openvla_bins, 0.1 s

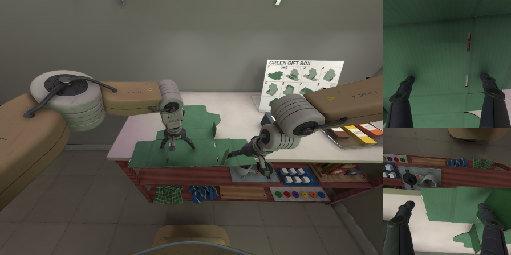R 222 122 541, 0 42 91, -100 2 -1, 126, tips 0 -74 146, 0 72 148. L -66 92 609, 1 60 80, -100 -1 2, 126, tips 0 76 146, 0 -75 146. Base. Head 0 45. Camera 1313, 0 -70 -71

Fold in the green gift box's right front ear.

116 128 123 128 128 128 255 128 128 128 128 129 127 128 128 128 128 128 128 239 128 128 128 128 128 128 128 128 128 128 128
